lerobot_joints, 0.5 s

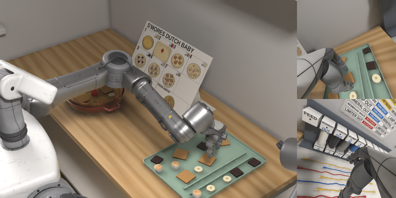R joints 64 71 -38 82 -115 80 -145, 714 -410 237, 0 0 -100, 97 -26 0, 104, tips 9 -10 133, 25 112 135, 7 113 135, -11 113 131. L joints 85 32 -85 99 54 -93 115, 698 27 99, -1 1 -100, -88 -47 0, 20, tips 14 -25 135, 17 -76 135, 7 -47 80, -11 -43 71. Torso joints 687. Base. Camera -81 -942 1163, 39 72 -57, 87 -48 -1
{"right_j1.pos": 63.8, "right_j2.pos": 71.3, "right_j3.pos": -38.4, "right_j4.pos": 81.5, "right_j5.pos": -115.5, "right_j6.pos": 80.1, "right_j7.pos": -144.6, "right_grip.pos": 100, "right_thumb_x.pos": 8.8, "right_thumb_y.pos": -10.0, "right_thumb_z.pos": 133.1, "right_index_x.pos": 24.9, "right_index_y.pos": 112.2, "right_index_z.pos": 134.9, "right_middle_x.pos": 6.5, "right_middle_y.pos": 112.7, "right_middle_z.pos": 135.3, "right_ring_x.pos": -11.4, "right_ring_y.pos": 113.1, "right_ring_z.pos": 131.3, "left_j1.pos": 84.9, "left_j2.pos": 32.2, "left_j3.pos": -85.1, "left_j4.pos": 98.9, "left_j5.pos": 53.8, "left_j6.pos": -92.5, "left_j7.pos": 114.6, "left_grip.pos": 19, "left_thumb_x.pos": 14.4, "left_thumb_y.pos": -25.4, "left_thumb_z.pos": 134.5, "left_index_x.pos": 16.7, "left_index_y.pos": -76.1, "left_index_z.pos": 135.4, "left_middle_x.pos": 7.2, "left_middle_y.pos": -46.5, "left_middle_z.pos": 79.8, "left_ring_x.pos": -10.5, "left_ring_y.pos": -43.4, "left_ring_z.pos": 70.8, "t1.pos": 687.0, "forward.pos": 0.0, "left.pos": 0.0, "turn_left.pos": 0.0}

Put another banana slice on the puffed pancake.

{"right_j1.pos": 63.8, "right_j2.pos": 71.2, "right_j3.pos": -38.5, "right_j4.pos": 81.7, "right_j5.pos": -115.6, "right_j6.pos": 80.1, "right_j7.pos": -144.3, "right_grip.pos": 100, "right_thumb_x.pos": 8.8, "right_thumb_y.pos": -9.9, "right_thumb_z.pos": 133.1, "right_index_x.pos": 24.9, "right_index_y.pos": 112.2, "right_index_z.pos": 134.9, "right_middle_x.pos": 6.5, "right_middle_y.pos": 112.7, "right_middle_z.pos": 135.4, "right_ring_x.pos": -11.4, "right_ring_y.pos": 113.1, "right_ring_z.pos": 131.4, "left_j1.pos": 84.2, "left_j2.pos": 21.0, "left_j3.pos": -87.7, "left_j4.pos": 86.4, "left_j5.pos": 51.4, "left_j6.pos": -88.6, "left_j7.pos": 114.7, "left_grip.pos": 19, "left_thumb_x.pos": 14.6, "left_thumb_y.pos": -25.5, "left_thumb_z.pos": 134.5, "left_index_x.pos": 16.6, "left_index_y.pos": -75.9, "left_index_z.pos": 135.4, "left_middle_x.pos": 7.1, "left_middle_y.pos": -46.6, "left_middle_z.pos": 79.9, "left_ring_x.pos": -10.6, "left_ring_y.pos": -43.3, "left_ring_z.pos": 70.9, "t1.pos": 688.6, "forward.pos": 0.0, "left.pos": 0.0, "turn_left.pos": 0.0}
